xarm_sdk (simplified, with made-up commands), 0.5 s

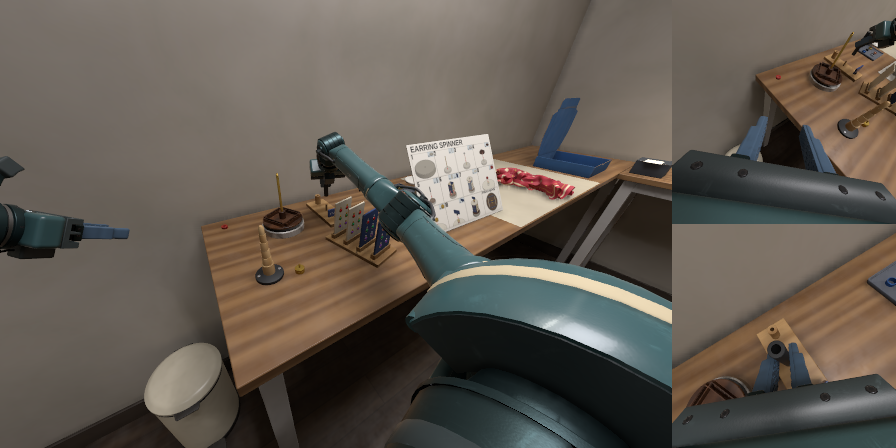R 667 -592 987, 54 -39 -75, -58 -82 1, 15. L 670 -24 1041, 40 -72 -57, -87 -49 0, 45. Base. Head -45 31. Camera 93 -64 1282, 61 -61 -51, -71 -70 0
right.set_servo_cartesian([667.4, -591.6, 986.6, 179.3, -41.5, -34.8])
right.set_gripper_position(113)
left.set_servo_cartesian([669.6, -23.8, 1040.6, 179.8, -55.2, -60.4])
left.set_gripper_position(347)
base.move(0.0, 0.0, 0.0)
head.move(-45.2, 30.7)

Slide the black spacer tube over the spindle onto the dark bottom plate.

right.set_servo_cartesian([617.7, -519.1, 1029.6, 179.3, -41.3, -28.2])
right.set_gripper_position(0)
left.set_servo_cartesian([669.5, -23.8, 1040.5, 179.8, -55.2, -60.4])
base.move(0.0, -0.3, 0.0)
head.move(-45.1, 30.7)
